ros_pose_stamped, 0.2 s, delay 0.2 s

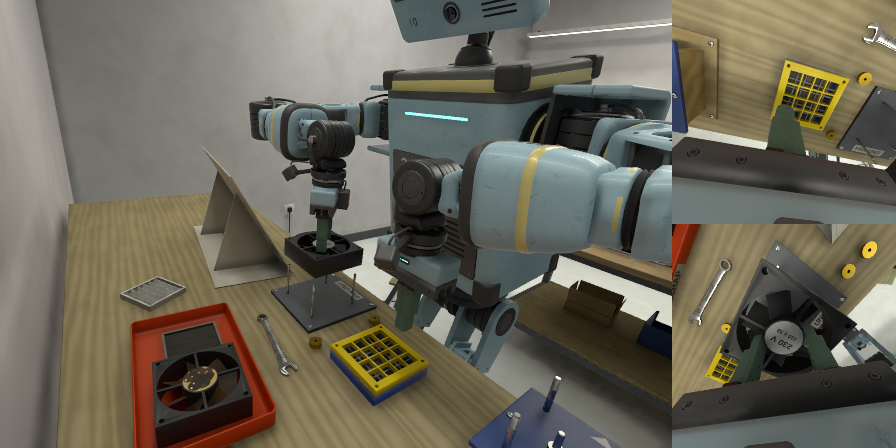R 315 -53 155, -1 -1 -100, -61 -80 1, 49. L 315 211 132, 0 0 -100, 14 -99 0, 0. Base. Camera 636 523 432, -49 -81 -34, -87 49 8
right_pose: {position: {x: 0.3149, y: -0.0531, z: 0.1553}, orientation: {x: 0.947, y: -0.320, z: -0.002, w: 0.004}}
right_gripper: {position: 0.0485}
left_pose: {position: {x: 0.3145, y: 0.2114, z: 0.1315}, orientation: {x: 0.997, y: 0.071, z: 0.000, w: 0.001}}
left_gripper: {position: 0.0000}
base: {forward: 0.0000, left: 0.0000, turn_left: 0.000}

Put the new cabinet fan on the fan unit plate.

right_pose: {position: {x: 0.3150, y: -0.0540, z: 0.1549}, orientation: {x: 0.947, y: -0.320, z: -0.002, w: 0.005}}
right_gripper: {position: 0.0382}
left_pose: {position: {x: 0.3141, y: 0.2110, z: 0.1319}, orientation: {x: 0.997, y: 0.071, z: 0.000, w: 0.002}}
left_gripper: {position: 0.0001}
base: {forward: -0.0016, left: 0.0038, turn_left: -0.021}
